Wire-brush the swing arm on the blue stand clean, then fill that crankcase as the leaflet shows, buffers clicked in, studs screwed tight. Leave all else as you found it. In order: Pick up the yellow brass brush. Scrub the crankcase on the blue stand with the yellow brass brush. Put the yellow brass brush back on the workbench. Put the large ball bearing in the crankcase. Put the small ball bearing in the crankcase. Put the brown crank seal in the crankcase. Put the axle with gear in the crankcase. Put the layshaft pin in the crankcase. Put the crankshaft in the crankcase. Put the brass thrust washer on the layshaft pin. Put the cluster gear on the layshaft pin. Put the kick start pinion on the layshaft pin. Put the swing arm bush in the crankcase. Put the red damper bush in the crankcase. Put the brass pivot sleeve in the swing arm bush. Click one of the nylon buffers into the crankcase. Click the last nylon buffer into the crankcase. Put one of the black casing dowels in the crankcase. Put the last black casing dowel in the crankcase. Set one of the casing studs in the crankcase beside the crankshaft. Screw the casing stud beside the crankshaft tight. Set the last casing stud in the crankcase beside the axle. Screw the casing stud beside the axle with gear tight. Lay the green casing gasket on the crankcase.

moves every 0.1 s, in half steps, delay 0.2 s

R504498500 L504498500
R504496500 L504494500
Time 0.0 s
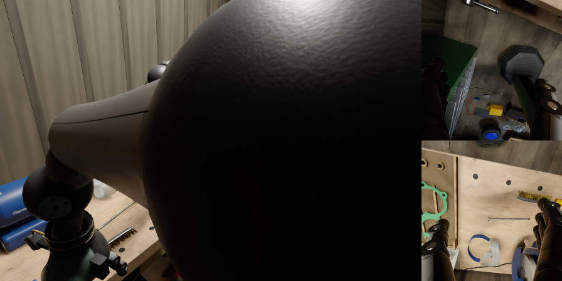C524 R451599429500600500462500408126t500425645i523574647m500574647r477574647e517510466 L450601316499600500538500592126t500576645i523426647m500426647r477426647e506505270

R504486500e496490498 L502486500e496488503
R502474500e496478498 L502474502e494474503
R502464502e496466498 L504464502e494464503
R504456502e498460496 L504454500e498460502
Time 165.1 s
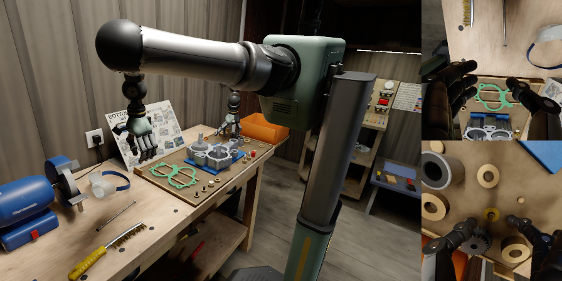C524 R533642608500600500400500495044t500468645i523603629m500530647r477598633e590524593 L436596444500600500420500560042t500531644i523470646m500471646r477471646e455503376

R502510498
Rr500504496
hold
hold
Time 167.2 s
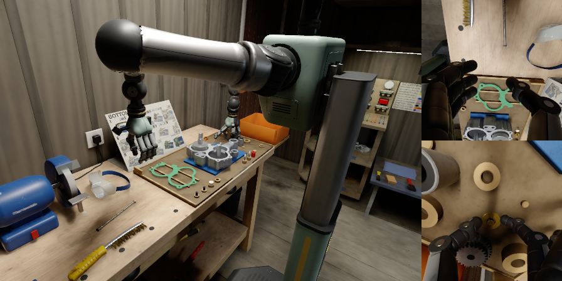C524 R533647608500600500400500495026t500476645i523603629m500520647r477598633e589526593 L436596444500600500420500560042t500531644i523470646m500471646r477471646e455503376

R501466492500498500500i500494505m500493498r500496503
R498456482500496500500t500504499i500494505m500495499r500496503
R494454469500478500500t500503500i500493505m500497500r500497502e502470502
R494466467500464500500t500498502i500508494m500504503r500509492e494474501
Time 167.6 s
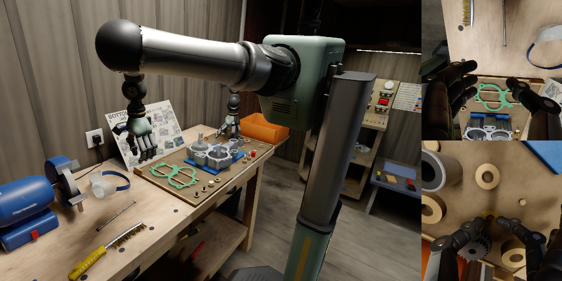C524 R533643608500600500400500494015t500481644i523596634m500513644r477595636e590524593 L436596444500600500420500560042t500531644i523470646m500471646r477471646e455503376

R496484481500476500500t500501502m500501503e494490499
Rt500502501m500499502e490496499
Rt500504500m500496500
R502500500t500505500m500494500
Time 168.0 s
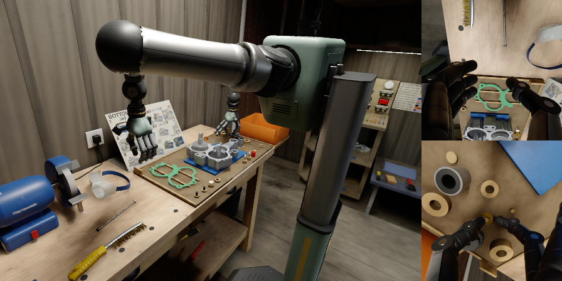C524 R531636602500600500403500477015t500481645i523599632m500514646r477598633e591519594 L436596443500600500420500560042t500531644i523470646m500471646r477471646e455504376

Rt500505500m500495500
R502498498t500505500m500495500
Rt500505500m500496500
R504496502500504500500t500499500i500502498m500505500
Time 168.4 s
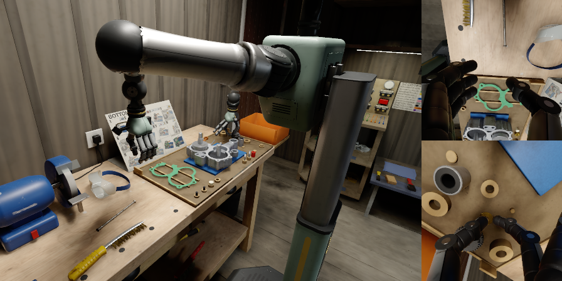C524 R531636602500600500403500477004t500486645i523601631m500508647r477602629e591519593 L436596444500600500420500560042t500531644i523470646m500471646r477471646e455504376

R506496515500512500500t500494500m500510500
R509496525500520500500t500490500m500513500
R509496525500522500500t500488500m500513500
R510496521500520500500t500488500m500512500
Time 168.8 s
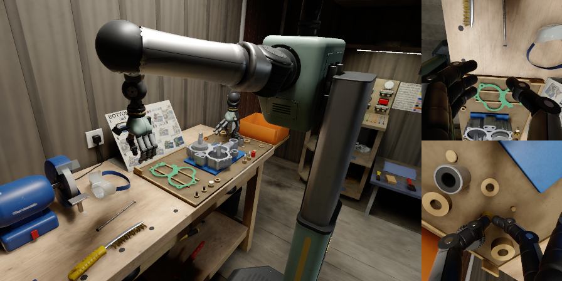C524 R531636604500600500402500481005t500487645i523601631m500510647r477602629e591519594 L436596443500600500420500560042t500531644i523470646m500471646r477471646e455504376

R507496511500512500500t500487500m500512500
Rm500509500
R500498498
hold
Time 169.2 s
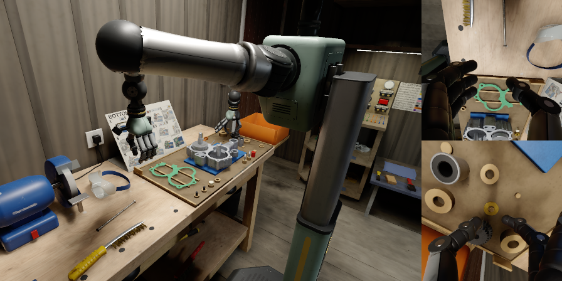C524 R533635608500600500400500495032t500475645i523601631m500524647r477602629e592520594 L436596444500600500420500560042t500531644i523470646m500471646r477471646e455504376

hold
R502514498
R502530498
R504538498
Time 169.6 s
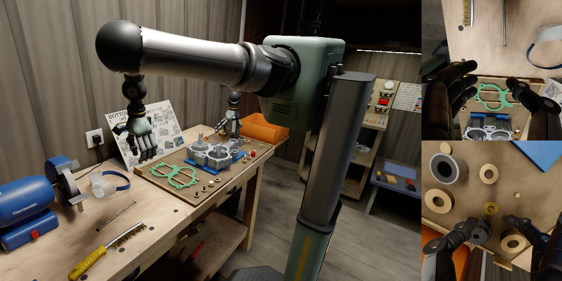C524 R533635608500600500400500495043t500469645i523601631m500530647r477602629e592520594 L436596444500600500420500560042t500531644i523470646m500471646r477471646e455504376

R502536500
R502530498
R502524498
R502514498
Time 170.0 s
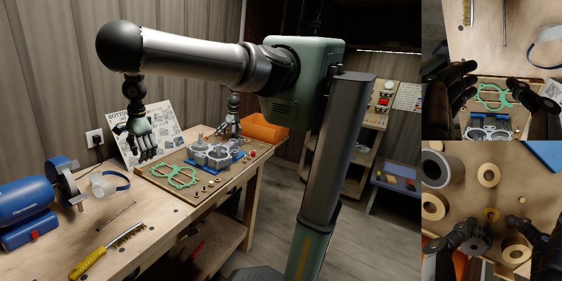C524 R533643608500600500400500495044t500468645i523601631m500530647r477602629e590524593 L436596444500600500420500560042t500531644i523470646m500471646r477471646e455504376

hold
hold
R504500498
hold
hold
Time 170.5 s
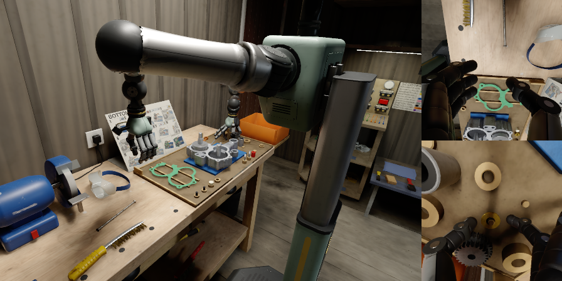C524 R533646608500600500400500495044t500468645i523601631m500530647r477602629e589526593 L436596444500600500420500560042t500531644i523470646m500471646r477471646e455504376

R502498500
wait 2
Rt500502500i500502498m500498500
Rt500505500m500494500
hold
Rt500505500m500494500
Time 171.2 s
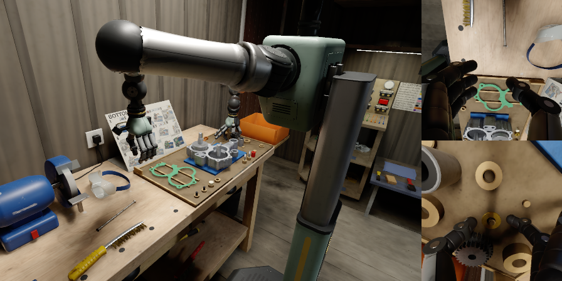C524 R533647608500600500400500495043t500469645i523601631m500529647r477602629e589526593 L436596444500600500420500560042t500531644i523470646m500471646r477471646e455504376

Rt500505500m500494500
Rt500505500m500494500
Rt500505500m500494500
Rt500505500m500494500
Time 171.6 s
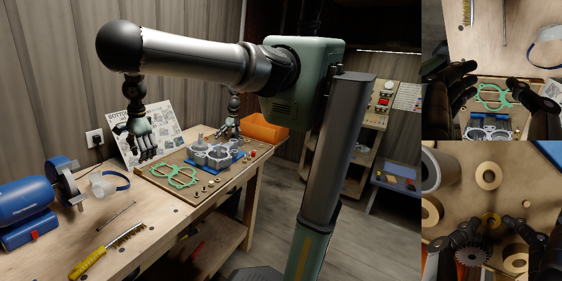C524 R533647608500600500400500495028t500475645i523600631m500521647r477602629e589526593 L436596444500600500420500560042t500531644i523470646m500471646r477471646e455504376

Rt500501500m500497499
Rt500504498i500501499m500492497r500498502
R502498498t500505498i500497502m500491496r500495504
R502486498t500507498i500495504m500490497r500494505
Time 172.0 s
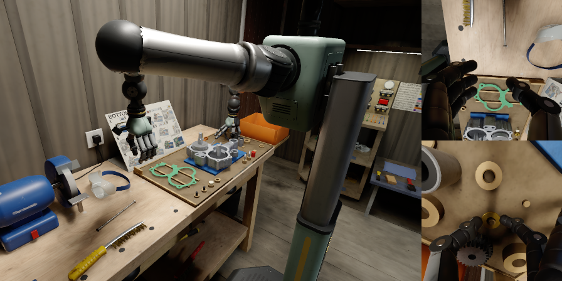C524 R533647608500600500400500495025t500477645i523600632m500519647r477602629e589526593 L436596444500600500420500560042t500531644i523470646m500471646r477471646e455504376

R502472496i500495504m500491497r500494505e502484502
R499460488500498500500i500497502r500494505e502472502
R497454473500490500500i500499501m500493498r500493505
R490458463500464500500t500503499r500493504
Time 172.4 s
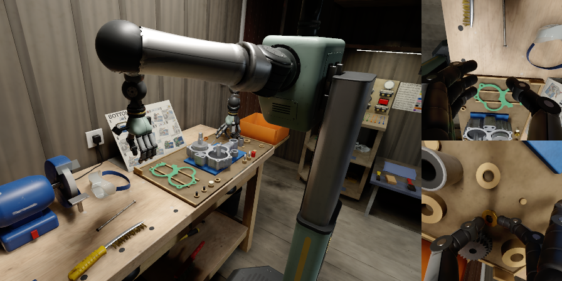C524 R533643608500600500400500495014t500481644i523593637m500513645r477596634e590524593 L436596444500600500420500560042t500531644i523470646m500471646r477471646e455504376

R492470465500452500500t500499502i500512490m500504503r500509493
R496486481500472500500t500501502m500501503
Rt500502501m500500502
Rt500504500m500496500
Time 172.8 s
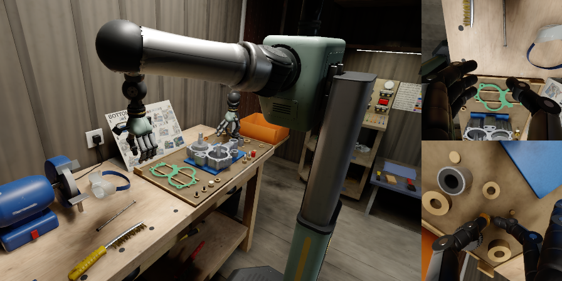C524 R531635601500600500404500471010t500483644i523595636m500511645r477596635e591519594 L436596443500600500420500560042t500531644i523470646m500471646r477471646e455503376

R502498500500500500500t500505500m500495500
R502498498t500505500m500495500
Rt500504500m500495500
Rt500501500i500503498m500502500
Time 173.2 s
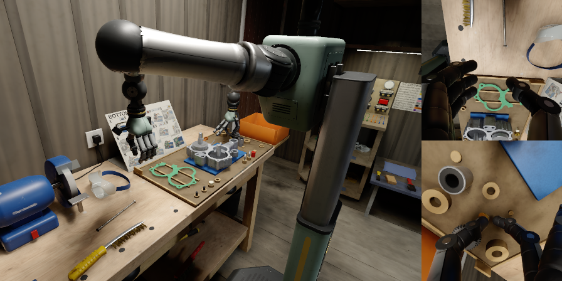C524 R531635601500600500405500470004t500487645i523598633m500508647r477602630e591518594 L436596444500600500420500560042t500531644i523470646m500471646r477471646e455503376

R503498504500506500500t500496500m500508500
R506498513500514500500t500492500i500504496m500512500
R510496521500522500500t500490500m500513500
R511496527500528500500t500488500i500502498m500512500
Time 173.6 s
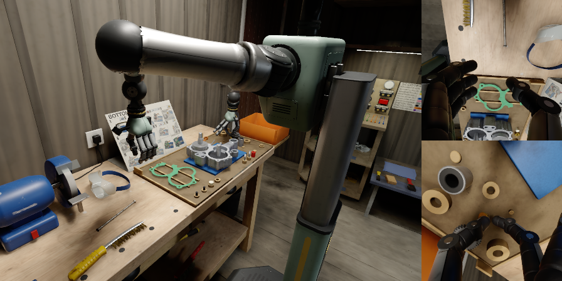C524 R531635602500600500404500473005t500487645i523600631m500510647r477602629e591518594 L436596443500600500420500560042t500531644i523470646m500471646r477471646e455503376

R511496526500526500500t500488500m500512500
R508496519500520500500t500488500m500511500
R503496510500512502500
Rt500495500
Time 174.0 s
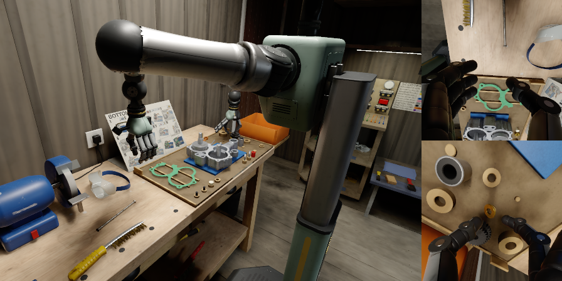C524 R533635608500600500400500491031t500475645i523603629m500524647r477602629e593519594 L436596444500600500420500560042t500531644i523470646m500471646r477471646e455503376

hold
hold
R518504500501500494500
R534508500501500488500
R542512499502500484500
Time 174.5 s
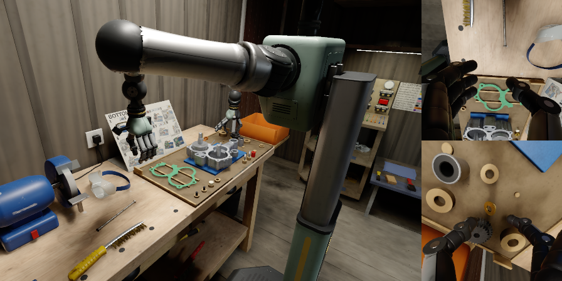C524 R533634608500600500400500495044t500469645i523603629m500530647r477602629e593519594 L436596444500600500420500560042t500531644i523470646m500471646r477471646e455503376

R540514499502500484500
R528518499501500490500
R514520500
R504516500
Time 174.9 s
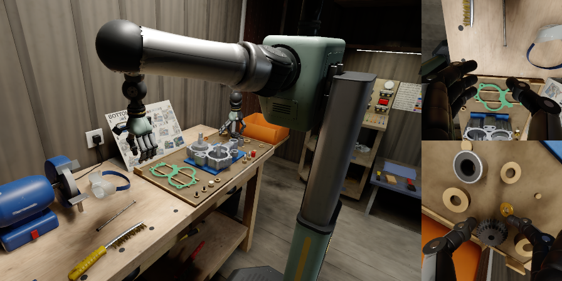C524 R541637609510599501401510495044t500469645i523603629m500530647r477602629e592520594 L436596444500600500420500560042t500531644i523470646m500471646r477471646e455503376

R498512500500500500500
R494506497
R492500497
R492498499
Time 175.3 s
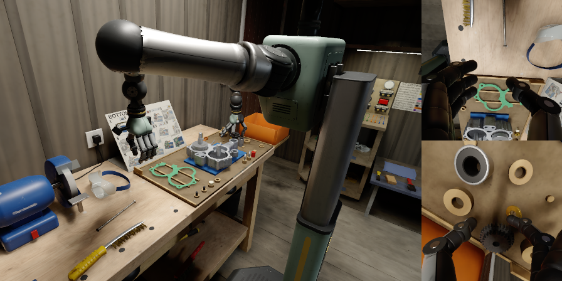C524 R542641609512599501401512495044t500469645i523603629m500530647r477602629e591523593 L436596444500600500420500560042t500531644i523470646m500471646r477471646e455503376

R494498499
R494498499
R494498499e480496498
R494498499e480496498
